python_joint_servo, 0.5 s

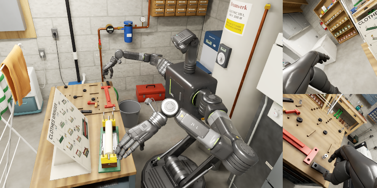R joints 131 111 -116 89 88 -62 -17, 338 -652 74, 0 0 -100, 100 -8 0, 18, tips 15 23 125, 15 70 125, 6 43 75, -10 40 66, -21 39 59. L joints 93 72 -62 124 54 -83 59, 494 329 274, 34 7 -94, -92 -18 -35, 96, tips 15 12 123, 21 -106 124, 4 -106 125, -13 -107 122, -28 -104 102. Torso joints 243. Base. Camera 682 844 881, -34 -77 -54, -92 38 3
right.servo_j([2.289, 1.942, -2.024, 1.552, 1.534, -1.084, -0.305])
right.gripper.move(0.018)
right.move_thumb(0.015, 0.023, 0.125)
right.move_index(0.015, 0.070, 0.125)
right.move_middle(0.006, 0.043, 0.075)
right.move_ring(-0.010, 0.040, 0.066)
right.move_little(-0.021, 0.039, 0.059)
left.servo_j([1.622, 1.258, -1.086, 2.168, 0.943, -1.452, 1.027])
left.gripper.move(0.096)
left.move_thumb(0.015, 0.012, 0.123)
left.move_index(0.021, -0.106, 0.124)
left.move_middle(0.004, -0.106, 0.125)
left.move_ring(-0.013, -0.107, 0.122)
left.move_little(-0.028, -0.104, 0.102)
torso.move(0.243)
base.move(0.000, 0.000, 0.000)

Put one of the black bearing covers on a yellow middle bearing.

right.servo_j([2.286, 1.940, -2.029, 1.558, 1.531, -1.077, -0.295])
right.move_index(0.016, 0.070, 0.125)
